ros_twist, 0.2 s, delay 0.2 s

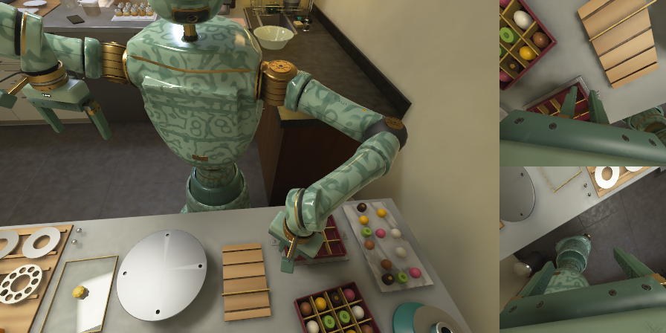R 343 -200 284, 0 1 -100, 0 -100 -1, 110. L 463 329 76, -1 0 -100, -45 -89 1, 22. Base. Camera 707 243 659, -66 -7 -75, -16 99 4

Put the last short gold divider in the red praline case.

right_twist: {linear: {x: 0.000, y: 0.000, z: 0.000}, angular: {x: 0.00, y: 0.00, z: 0.00}}
right_gripper: {position: 0.110}
left_twist: {linear: {x: 0.078, y: -0.072, z: 0.002}, angular: {x: 0.00, y: -0.01, z: -0.67}}
left_gripper: {position: 0.022}
cmd_vel: {linear: {x: 0.000, y: 0.000}, angular: {z: 0.00}}
